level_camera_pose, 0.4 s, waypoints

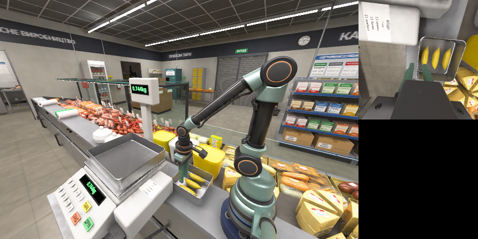R 19 421 406, 0 100 0, 58 0 82, 23. Camera 1422, 0 35 94, 100 0 0
R505605351500600500558500582023

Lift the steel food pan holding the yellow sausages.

R505609352500600500558500582026
